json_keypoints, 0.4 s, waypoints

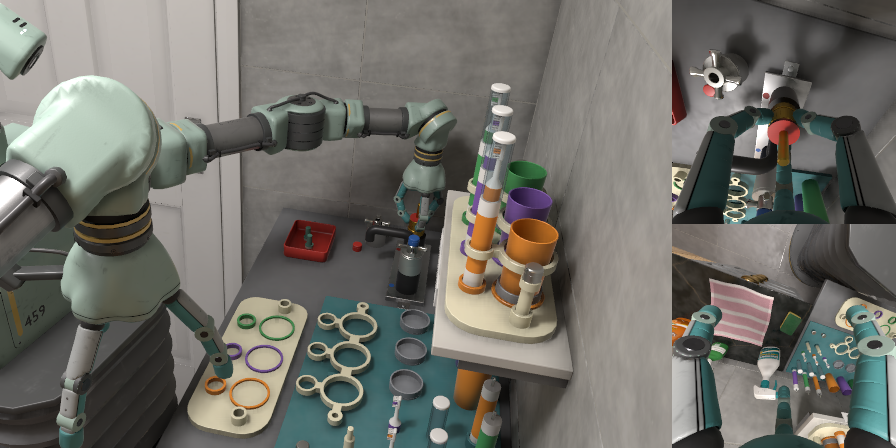R 360 -162 396, 0 0 -100, 0 100 0, 142, tips 0 -82 147, 71 41 147, -71 41 147. L 430 713 95, 0 0 -100, 60 80 0, 27, tips 0 20 146, 18 -11 146, -20 -11 145. Base. Camera 669 -507 841, -28 80 -53, 93 37 7
{"right": {"points": [360.4, -162.5, 516.2, 359.8, -243.5, 396.2, 360.1, -81.4, 396.2], "thumb": [0.0, -81.8, 146.7], "index": [70.7, 40.8, 146.7], "middle": [-70.7, 40.8, 146.7]}, "left": {"points": [430.8, 713.5, 214.9, 444.5, 731.9, 94.9, 416.3, 694.5, 95.0], "thumb": [0.0, 19.7, 145.8], "index": [18.5, -11.2, 145.6], "middle": [-20.1, -11.2, 145.4]}, "base": [0.0, 0.0, 0.000]}

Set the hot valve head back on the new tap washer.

{"right": {"points": [360.6, -162.4, 516.1, 360.1, -243.4, 396.1, 360.4, -81.3, 396.2]}, "left": {"points": [432.4, 712.0, 213.3, 447.9, 709.7, 93.3, 416.0, 714.1, 93.4], "thumb": [0.0, -0.7, 135.3], "index": [-4.7, 4.4, 130.7], "middle": [4.5, 3.9, 129.6]}, "base": [0.7, -0.6, 0.000]}
